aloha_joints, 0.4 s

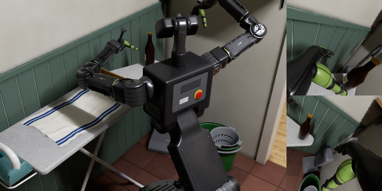R joints 20 106 17 102 105 -86 16, 373 -448 1198, 0 0 -100, 100 0 0, 96, tips 15 -12 123, 21 106 124, 4 106 125, -13 107 122, -28 104 102. L joints 80 17 -77 83 55 -35 97, 597 -134 1052, 0 -87 -50, -100 0 0, 96, tips 15 12 123, 21 -106 124, 4 -106 125, -13 -107 122, -28 -104 102. Torso joints 385. Base. Camera -991 903 1947, 68 -48 -55, -58 -82 0
[1.405, 0.304, -1.346, 1.449, 0.965, -0.615, 1.698, 1.00, 0.015, 0.012, 0.123, 0.021, -0.106, 0.124, 0.004, -0.106, 0.125, -0.013, -0.107, 0.122, -0.028, -0.104, 0.102, 0.343, 1.848, 0.289, 1.778, 1.825, -1.493, 0.278, 1.00, 0.015, -0.012, 0.123, 0.021, 0.106, 0.124, 0.004, 0.106, 0.125, -0.013, 0.107, 0.122, -0.028, 0.104, 0.102, 0.385, 0.000, 0.000, 0.000]

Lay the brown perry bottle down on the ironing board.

[1.377, 0.243, -1.354, 1.412, 0.892, -0.609, 1.742, 1.00, 0.015, 0.012, 0.123, 0.021, -0.106, 0.124, 0.004, -0.106, 0.125, -0.013, -0.107, 0.122, -0.028, -0.104, 0.102, 0.346, 1.843, 0.285, 1.779, 1.821, -1.494, 0.278, 1.00, 0.015, -0.012, 0.123, 0.021, 0.106, 0.124, 0.004, 0.106, 0.125, -0.013, 0.107, 0.122, -0.028, 0.104, 0.102, 0.386, 0.000, 0.000, 0.000]
